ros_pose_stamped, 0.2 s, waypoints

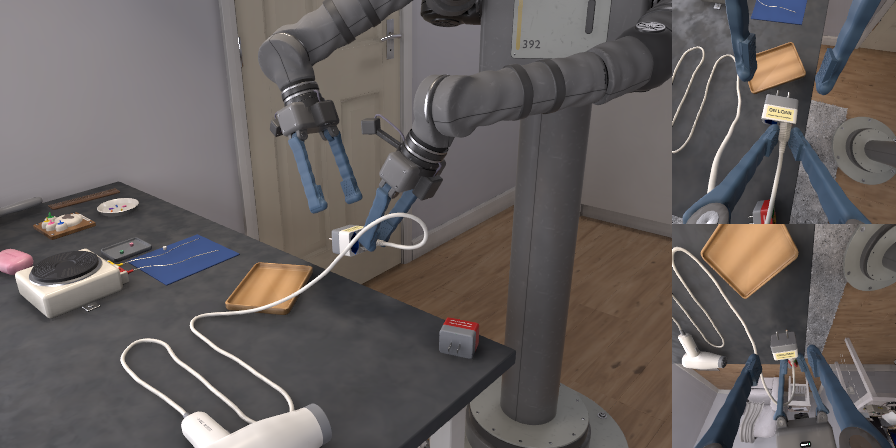R 588 -287 183, 26 41 -87, -94 31 -14, 72. L 607 -213 130, -2 -47 -88, -94 31 -14, 15. Camera 1461 108 545, -84 -38 -39, -39 92 -5
right_pose: {position: {x: 0.5881, y: -0.2875, z: 0.1830}, orientation: {x: -0.582, y: 0.773, z: 0.088, w: 0.234}}
right_gripper: {position: 0.0718}
left_pose: {position: {x: 0.6075, y: -0.2128, z: 0.1296}, orientation: {x: 0.558, y: -0.794, z: 0.190, w: 0.149}}
left_gripper: {position: 0.0152}

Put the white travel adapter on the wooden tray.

right_pose: {position: {x: 0.5940, y: -0.2759, z: 0.1620}, orientation: {x: -0.583, y: 0.773, z: 0.089, w: 0.234}}
left_pose: {position: {x: 0.6075, y: -0.2127, z: 0.1298}, orientation: {x: 0.557, y: -0.794, z: 0.190, w: 0.149}}
left_gripper: {position: 0.0000}
